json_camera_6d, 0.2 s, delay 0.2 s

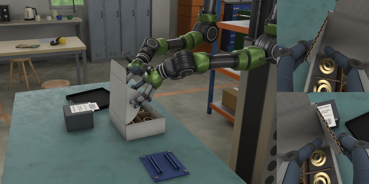R -93 -27 1209, -72 69 -2, -27 -25 93, 16, tips 0 -9 146, 12 19 147, -12 29 147. L -23 30 1054, -69 71 -9, -50 -38 78, 16, tips 0 11 145, 12 -19 147, -12 -27 147. Base. Camera 562, -1 -93 -36
{"right": {"position": [-0.093, -0.027, 1.209], "rotation": [-0.638, -0.679, -0.363, -0.265, -0.249, 0.931], "gripper": 0.016, "thumb": [0.000, -0.009, 0.146], "index": [0.012, 0.019, 0.147], "middle": [-0.012, 0.029, 0.147]}, "left": {"position": [-0.023, 0.030, 1.054], "rotation": [-0.521, -0.585, -0.622, -0.498, -0.383, 0.778], "gripper": 0.016, "thumb": [0.000, 0.011, 0.145], "index": [0.012, -0.019, 0.147], "middle": [-0.012, -0.027, 0.147]}, "base": [0.000, 0.000, 0.000]}

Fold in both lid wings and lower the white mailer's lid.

{"right": {"position": [-0.089, -0.024, 1.211], "rotation": [-0.554, -0.688, -0.468, -0.341, -0.326, 0.882], "gripper": 0.000, "thumb": [0.000, 0.016, 0.130], "index": [0.012, -0.003, 0.137], "middle": [-0.012, 0.005, 0.139]}, "left": {"position": [-0.020, 0.033, 1.057], "rotation": [-0.527, -0.667, -0.528, -0.439, -0.318, 0.840], "gripper": 0.000, "thumb": [0.000, -0.006, 0.138], "index": [0.012, -0.005, 0.142], "middle": [-0.012, -0.013, 0.143]}, "base": [0.000, 0.000, 0.000]}
